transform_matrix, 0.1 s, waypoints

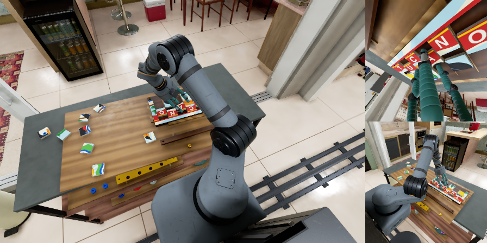R 563 -94 53, -4 -49 -87, 7 87 -49, 58. Base. Camera 6 140 767, 52 -22 -82, -39 -92 0
matrix: -0.997 0.068 -0.040 0.563 0.079 0.868 -0.489 -0.094 0.001 -0.491 -0.871 0.053; gripper: 0.058
base: 0.000 0.000 0.000

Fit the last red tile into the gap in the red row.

matrix: -0.997 0.070 -0.037 0.564 0.080 0.899 -0.431 -0.095 0.003 -0.433 -0.901 0.051; gripper: 0.051
